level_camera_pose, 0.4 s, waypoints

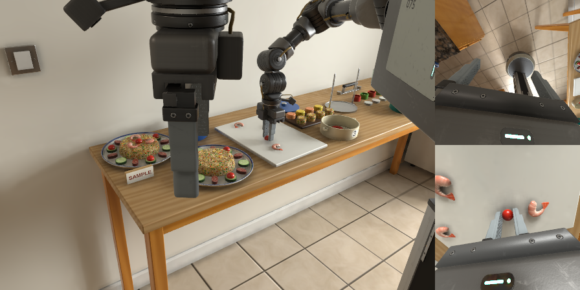R 198 569 1167, 0 100 0, 50 0 -87, 24. L -23 163 301, 0 100 0, 5 0 100, 110. Camera 604, 0 46 89, 100 -1 0
R549642542500600500550500413024 L494541325500600500505500600110

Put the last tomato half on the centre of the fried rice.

R539632533500600500550500413022
